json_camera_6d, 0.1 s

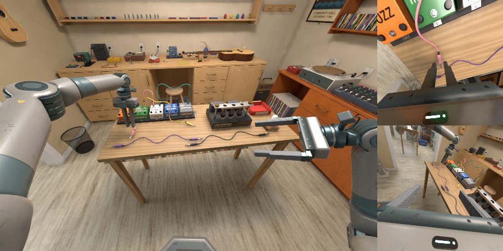R 257 44 463, -83 7 55, 34 -72 61, 128. L -353 -4 767, -3 89 46, 100 7 -7, 24. Camera 580, 0 -75 -67
{"right": {"position": [0.257, 0.044, 0.463], "rotation": [-0.440, -0.691, -0.573, 0.339, -0.719, 0.606], "gripper": 0.128}, "left": {"position": [-0.353, -0.004, 0.767], "rotation": [0.091, -0.455, 0.886, 0.996, 0.066, -0.068], "gripper": 0.024}}

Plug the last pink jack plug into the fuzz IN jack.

{"right": {"position": [0.257, 0.044, 0.463], "rotation": [-0.440, -0.690, -0.574, 0.339, -0.720, 0.606], "gripper": 0.128}, "left": {"position": [-0.354, 0.005, 0.774], "rotation": [0.091, -0.407, 0.909, 0.996, 0.062, -0.071], "gripper": 0.024}}
